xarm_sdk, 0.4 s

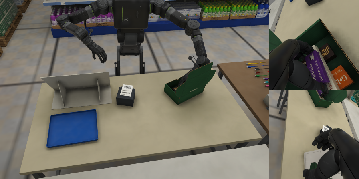R 402 -243 986, 0 0 -100, 34 94 0, 64, tips 15 7 124, 21 86 125, 4 87 125, -12 87 121, -28 88 109. L 554 391 847, 0 0 -100, -48 87 0, 82, tips 15 2 125, 21 -95 126, 4 -96 126, -13 -92 122, -28 -93 108. Base. Camera 1586 -52 1843, -71 5 -71, 4 100 2
right.set_servo_cartesian([401.9, -242.6, 985.7, -179.9, -0.2, 159.9])
right.set_gripper_position(566)
right.move_thumb(15.1, 7.4, 124.4)
right.move_index(21.0, 86.2, 125.2)
right.move_middle(3.7, 86.5, 125.4)
right.move_ring(-12.3, 86.9, 121.4)
right.move_little(-27.7, 88.3, 109.2)
left.set_servo_cartesian([553.8, 390.7, 847.1, 179.9, 0.0, -151.0])
left.set_gripper_position(728)
left.move_thumb(15.2, 2.0, 124.9)
left.move_index(20.9, -94.8, 125.9)
left.move_middle(3.9, -95.7, 126.0)
left.move_ring(-13.0, -91.6, 122.1)
left.move_little(-27.9, -93.5, 107.7)
base.move(0.0, 0.0, 0.0)

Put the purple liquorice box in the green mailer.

right.set_servo_cartesian([402.0, -242.4, 985.8, -179.9, -0.2, 159.9])
right.set_gripper_position(567)
right.move_thumb(15.2, 6.7, 124.4)
right.move_index(21.0, 86.4, 125.2)
right.move_middle(3.7, 86.7, 125.4)
right.move_ring(-12.8, 87.3, 121.9)
left.set_servo_cartesian([543.5, 380.9, 901.6, 179.9, 0.0, -152.0])
left.set_gripper_position(802)
left.move_thumb(15.2, 7.0, 124.5)
left.move_index(20.9, -100.5, 125.4)
left.move_middle(3.9, -102.0, 126.0)
left.move_ring(-13.0, -98.5, 122.2)
left.move_little(-27.7, -97.8, 105.9)
base.move(-0.1, 0.0, 0.0)
